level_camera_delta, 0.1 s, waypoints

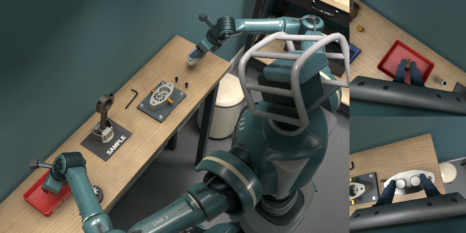R 141 1208 1201, -40 87 28, 58 0 82, 61. L -360 1238 619, -52 85 12, 23 0 97, 13. Base. Camera 1320, 3 81 58, 100 -4 0

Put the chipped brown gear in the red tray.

R500500499501499500490 L500515500500500500487 B500500500
